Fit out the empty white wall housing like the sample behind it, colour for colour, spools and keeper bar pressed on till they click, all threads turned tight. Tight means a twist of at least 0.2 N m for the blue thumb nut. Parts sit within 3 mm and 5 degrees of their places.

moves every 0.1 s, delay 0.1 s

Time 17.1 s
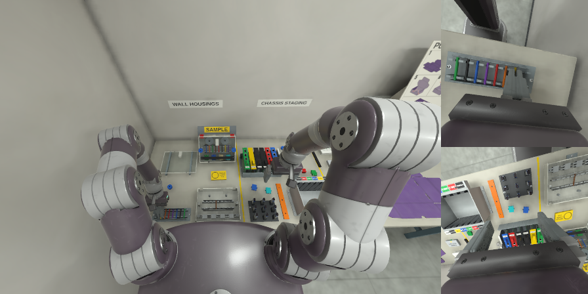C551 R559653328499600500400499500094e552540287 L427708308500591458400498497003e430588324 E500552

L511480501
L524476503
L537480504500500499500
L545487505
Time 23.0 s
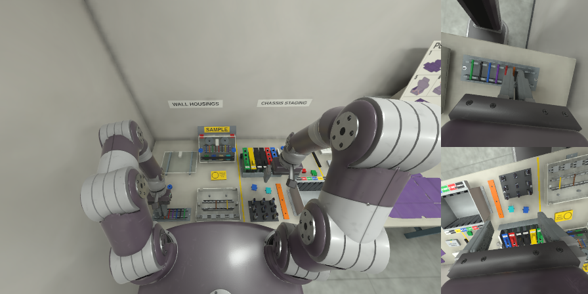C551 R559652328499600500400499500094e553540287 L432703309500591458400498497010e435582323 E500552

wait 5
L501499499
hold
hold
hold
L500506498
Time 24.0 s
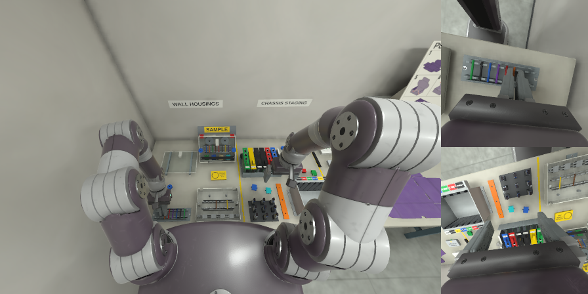C551 R559652328499600500400499500094e552540287 L432702309500591458400498497010e435582323 E500552

L500511498499499499500
L500511499
L500509499
L501505499
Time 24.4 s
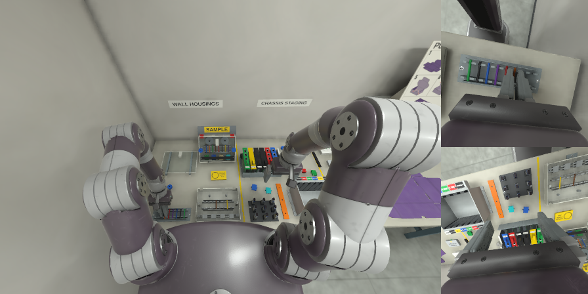C551 R559652328499600500400499500094e553540287 L432706308501590457400499496010e434586324 E500552

L501501499
hold
L500499499501500500490
hold
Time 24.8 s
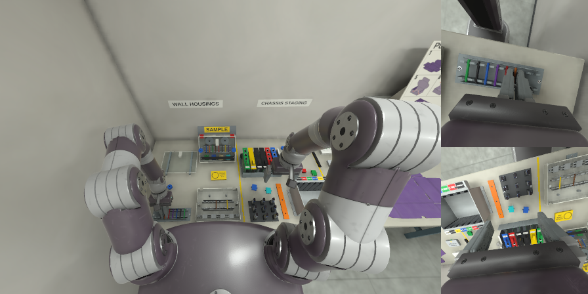C551 R559652328499600500400499500094e552540287 L432708308501591458400499496010e434588325 E500552

hold
hold
hold
hold
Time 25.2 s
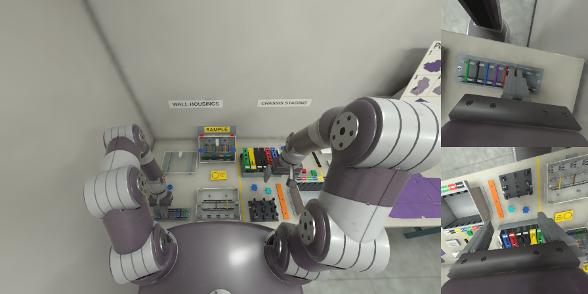C551 R559652328499600500400499500094e553540287 L432708308501591458400499496004e434587325 E500552

L500494500
L503487500
L514480502
L528476504
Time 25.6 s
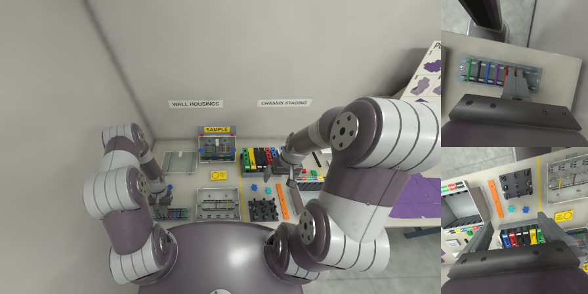C551 R559652328499600500400499500094e553540287 L433705308501591458400499496004e435585324 E500552

L541479506
L549485508
L553489510
L553490509
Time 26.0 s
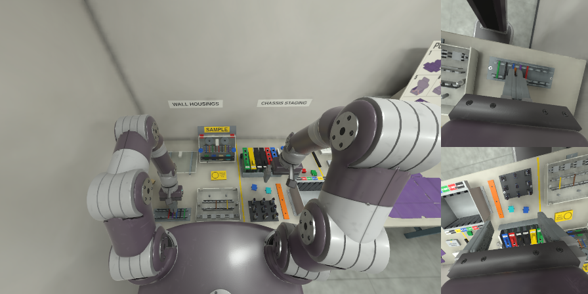C551 R559652328500600500400500500094e552540287 L449697312500591458400498497004e449577324 E500552

L553492509
L553495509500500498500
L552503509
L548512508
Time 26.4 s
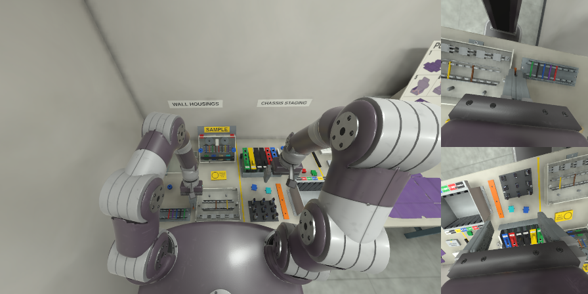C551 R558652328500600500400500500094e552540287 L472694316500591458400499497004e467575322 E500552

L531520505
L514523502
L504516500
L500506499
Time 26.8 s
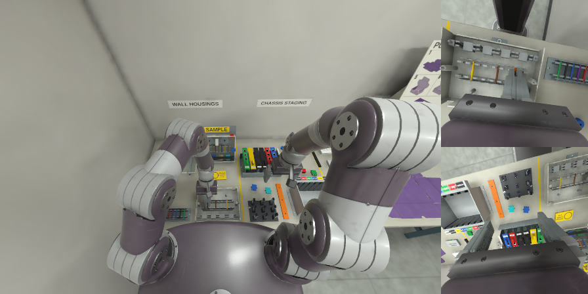C551 R558653328499600500400499500094e552540287 L486701318501591458400499497004e477583324 E500552

hold
hold
hold
hold
